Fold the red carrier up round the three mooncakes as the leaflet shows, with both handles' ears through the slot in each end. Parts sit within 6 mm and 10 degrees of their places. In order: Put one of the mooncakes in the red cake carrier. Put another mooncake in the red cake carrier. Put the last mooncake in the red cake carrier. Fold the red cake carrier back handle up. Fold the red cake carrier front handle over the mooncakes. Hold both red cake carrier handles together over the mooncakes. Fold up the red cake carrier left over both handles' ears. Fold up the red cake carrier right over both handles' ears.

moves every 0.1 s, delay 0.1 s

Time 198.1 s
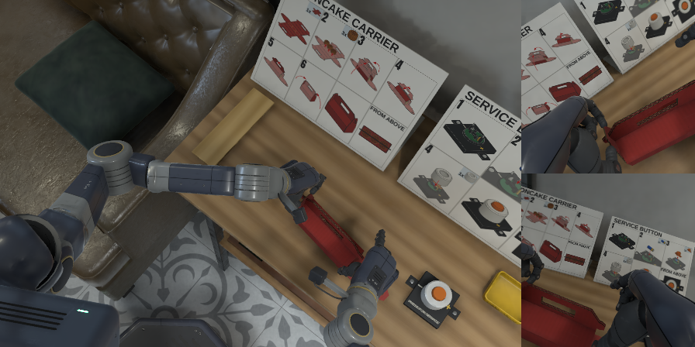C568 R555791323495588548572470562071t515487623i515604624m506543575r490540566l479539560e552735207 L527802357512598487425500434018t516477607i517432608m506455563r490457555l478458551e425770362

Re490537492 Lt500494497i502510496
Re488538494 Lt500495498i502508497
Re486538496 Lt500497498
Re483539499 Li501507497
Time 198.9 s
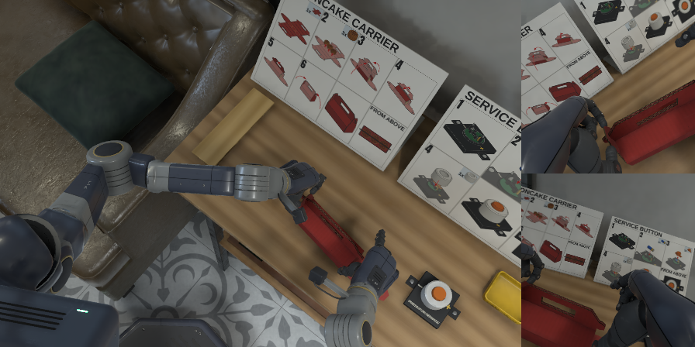C568 R555791323495588548572470562071t515487623i515604624m506544574r490540566l479539560e540767204 L527802357512598487425500434018t516477607i517431608m506455563r490457555l478458551e425770362

Re475534512 Lt499498498i501507497
Re473532514 Lt499496498i501508497
Re472529516 Lt499498498i501507497
Re472526517
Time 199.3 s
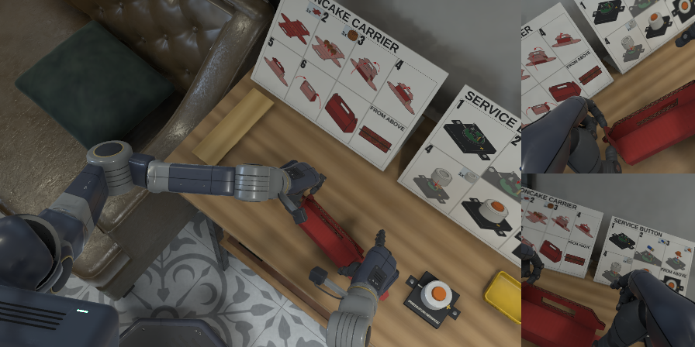C568 R555791323495588548572470562071t515487623i515604624m506544574r490540566l479539560e528782209 L527802357512598487425500434019t516477607i517432608m506455563r490457555l478458551e425770362

Re473523518
R501500498499500500500t500507502i499493501e481515516
R505500494495500500500t500512501i499488501e500502509
R510500490491501501500i500489500
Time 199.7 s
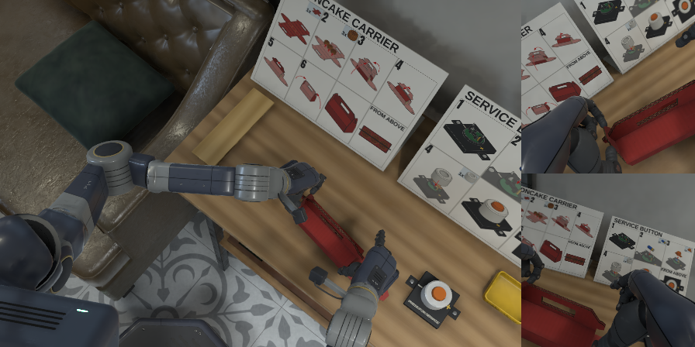C568 R555791323495588547572470562069t515489623i515601625m506544574r490540566l479539560e517792216 L527802357512598487425500434019t516477607i517432608m506455563r490457555l478458551e425770362

R514501487487501502500t500510499i500494498
R516502485485501502500t500509494i500492488
R516504485484501502500t500512487i501488482
R515507486484501502500t501512484
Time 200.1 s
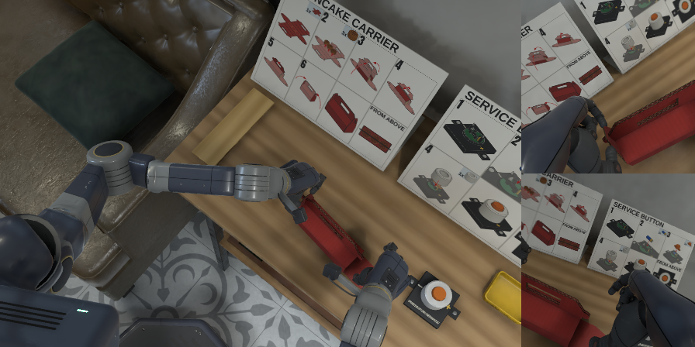C568 R561792317493595531574484566046t515504623i515587623m506544574r490540566l479539560e526786218 L527802357512598487425500433019t516477607i517432608m506455563r490457555l478458551e425770362

R513510488486501501500t501508496i501497499l500500499
R509516491489501500500t500501497i500500499l500501500
R507522492493501498500t499503499i500496498l500500499e500499498
R505526494496500497500t500509496i501490495m500500497r500500497l501501498e494505495
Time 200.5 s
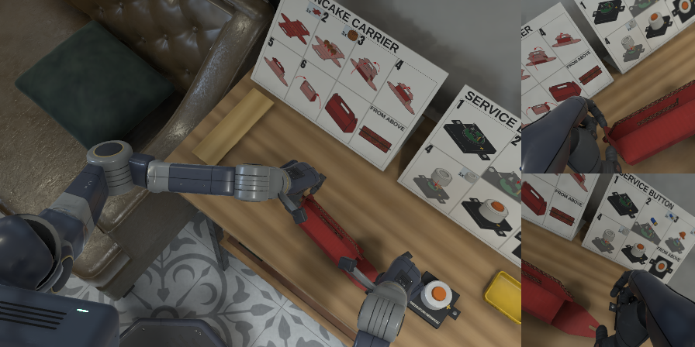C568 R567797311492599510575500566030t516516612i516578611m506544574r490540566l478539559e533781220 L527802357512598487425500433019t516477607i517432608m506455563r490457555l478458551e425770362

R503528495497500496500t501515496i502486495e491508496
R501529497497500496500t500497497i499504500m500500501r500500501l500500501
R501529498497500497500t500492499r500500502
R501528498497500497500r500500502
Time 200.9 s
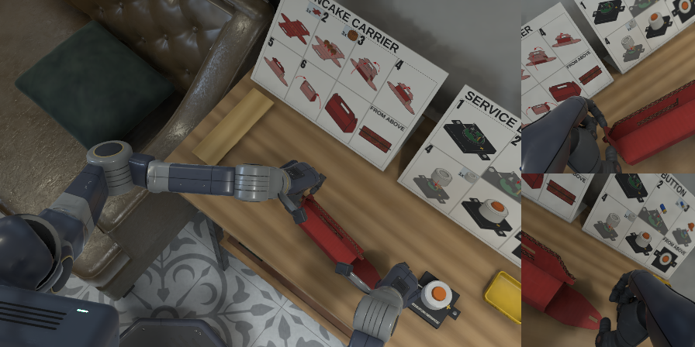C568 R569810309496600504575500566016t516525607i517568606m506544572r490540564l479540558e529784218 L527802357512598487425500433019t516477607i517432608m506455563r490457555l478458551e425770362

R501525498497500497500
R501520498i500501500
R500513499
R500508499
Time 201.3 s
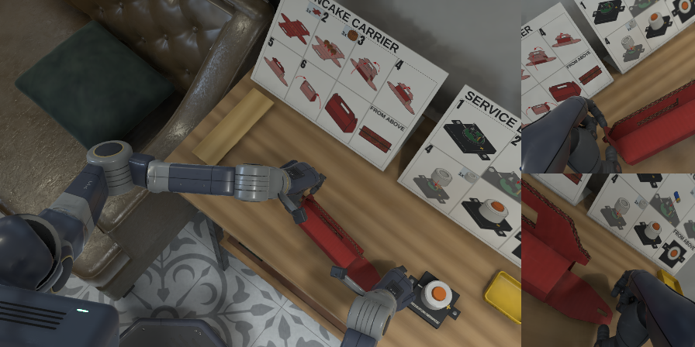C568 R570821308500600500575500566029t516516607i516577607m506544574r490540566l478539560e525787218 L527802357512598487425500433019t516477607i517432608m506455563r490457555l478458551e425770362

R499507499
R499506499
hold
hold
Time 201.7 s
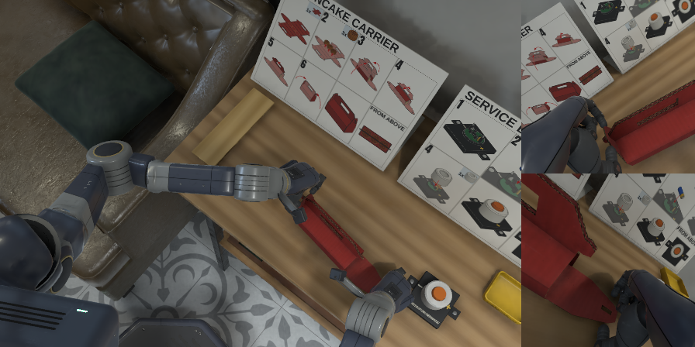C568 R570824308500600501575500566029t516516607i516578607m506544574r490540566l478539560e524788217 L527802357512598487425500434019t516477607i517432608m506455563r490457555l478458551e425770362

Rt500502500i500498500
Rt501506499i501495500
R499503500
Rt501505500i501495501
Rt500501501i500496501
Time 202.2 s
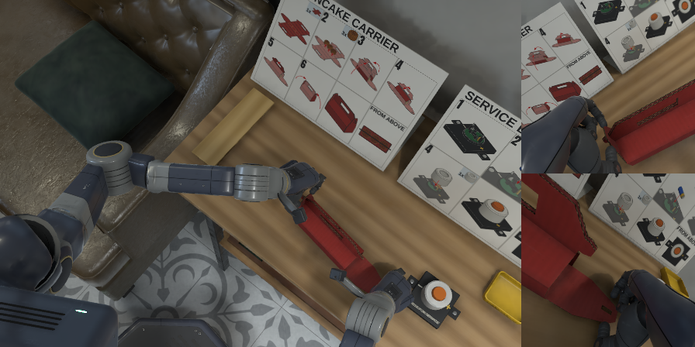C568 R570824308500600501575500566023t516521606i517574607m506544574r490540566l478539560e524788218 L527802357512598487425500433019t516477606i517432608m506455563r490457555l478458551e425770362

Rt500497501i500496501 Lt500496498i502508497
Rt500497500i500495500 Lt500495498i502509497
Ri501495500 Lt499497499i501507498
Ri500495500
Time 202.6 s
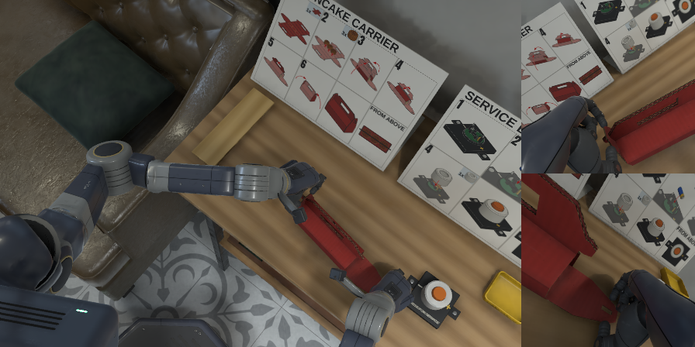C568 R570824308500600501575499566021t516520606i517569607m506544574r490540566l478539560e524788218 L527802357512598487425500433019t516477607i518432608m506455563r490457555l478458551e425770362

Rt501500500i500499500
Rt500505499i500496498m500500498r500500499l501500499
Rt501510498i502492497m500500497r500500497l501500497
Rt501511498i502490496m500500497
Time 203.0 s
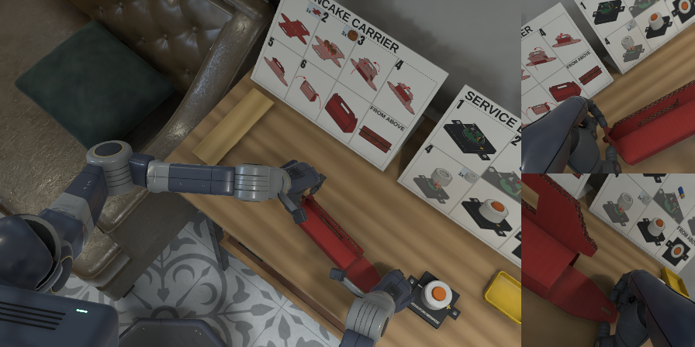C568 R570824308500600501575500566020t516521606i517568607m506544573r490540565l479539559e524788218 L527802357512598487425500434018t516477607i517432608m506455563r490457555l478458551e425770362

Rt501510497i502488495m500500497r500500497l501500497
Rt501511497i502487495m500500497r500500497l501500498
Rm500500497l500500498
Rt501511496m500500497r500500497l500500498
